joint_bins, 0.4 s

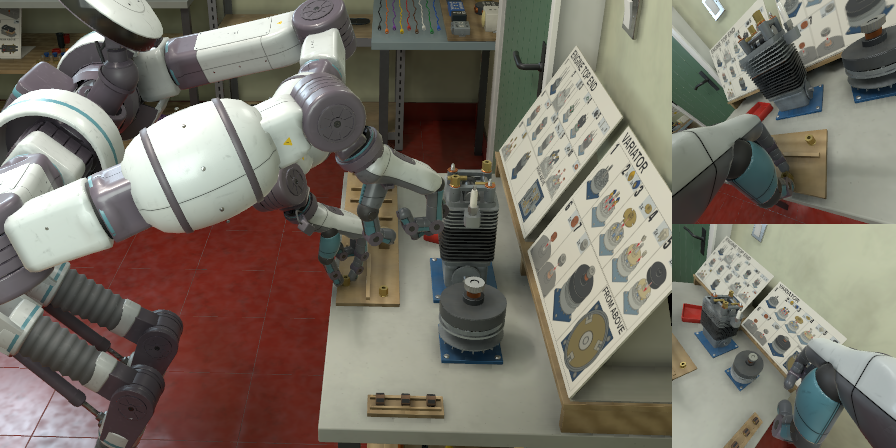R joints -5 104 61 98 103 -70 1, 719 -490 287, 0 0 -100, 94 34 0, 9, tips 24 37 133, 26 79 135, 9 54 93. L joints 142 1 -108 109 74 -100 141, 620 -170 23, 4 3 -100, -82 -57 -5, 1, tips 21 -42 153, 24 -72 155, 9 -54 87. Torso joints 272. Base. Camera 686 -1513 896, -5 87 -49, 100 5 -1

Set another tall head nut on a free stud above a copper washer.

128 128 128 128 128 128 128 19 128 128 128 128 128 128 128 128 128 129 128 129 128 129 127 127 0 128 128 128 128 128 128 128 128 124 128 128 128 128
